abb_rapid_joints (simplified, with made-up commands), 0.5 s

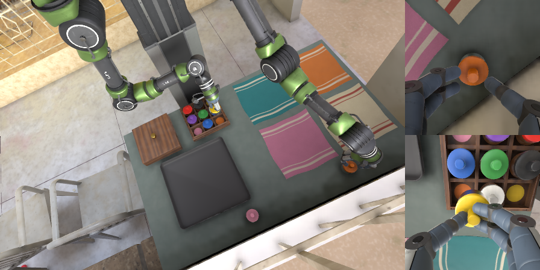R joints -77 -17 123 -38 -91 -114, 214 46 128, 1 0 -100, -100 -10 -1, 4, tips 0 -13 145, 12 9 146, -12 8 146. L joints 16 37 45 -21 -46 -146, 702 426 73, 0 0 -100, 77 64 0, 30, tips 0 24 146, 12 -23 147, -12 -23 147. Torso joints 720. Base. Camera 771 -46 1081, -43 -2 -90, 40 90 -20
T_ROB_R: MoveAbsJ [-77.1,-16.8,123.0,-38.0,-91.0,-114.4], v10, fine, tool0;
T_ROB_R: g_MoveTo 3.9;
T_ROB_R: Set_thumb [0.0,-12.7,145.1];
T_ROB_R: Set_index [11.5,8.9,145.9];
T_ROB_R: Set_middle [-11.5,7.9,146.4];
T_ROB_L: MoveAbsJ [15.7,36.5,45.4,-21.3,-46.2,-146.3], v10, fine, tool0;
T_ROB_L: g_MoveTo 30.4;
T_ROB_L: Set_thumb [0.0,24.4,145.6];
T_ROB_L: Set_index [11.5,-23.2,146.9];
T_ROB_L: Set_middle [-11.5,-23.0,146.8];
Set_torso [719.9];
Set_base [0.0,0.0,0.0];

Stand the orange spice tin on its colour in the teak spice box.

T_ROB_R: MoveAbsJ [-96.7,-19.9,124.3,-39.2,-94.6,-107.2], v200, fine, tool0;
T_ROB_R: g_MoveTo 0.0;
T_ROB_R: Set_thumb [0.0,-1.5,140.8];
T_ROB_R: Set_index [11.5,-0.3,142.0];
T_ROB_R: Set_middle [-11.5,-1.7,142.4];
T_ROB_L: MoveAbsJ [15.6,37.7,40.5,-22.9,-42.5,-144.0], v40, fine, tool0;
T_ROB_L: g_MoveTo 30.7;
T_ROB_L: Set_thumb [0.0,24.4,145.9];
T_ROB_L: Set_index [11.5,-23.5,147.0];
T_ROB_L: Set_middle [-11.5,-22.9,146.9];
Set_base [0.1,0.0,0.0];
